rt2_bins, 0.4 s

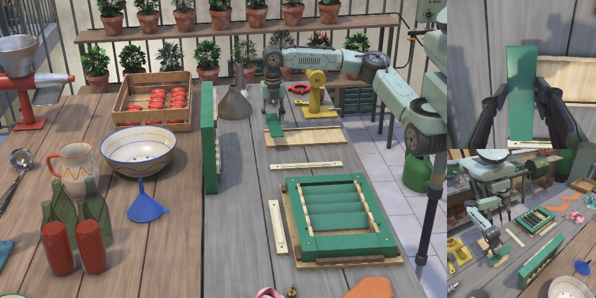R 664 -364 945, -1 0 -100, -100 -3 1, 47. Base. Camera 866 1417 1848, 0 -87 -50, -100 3 -5

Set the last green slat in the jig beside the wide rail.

0 116 197 145 127 146 174 172 128 128 128
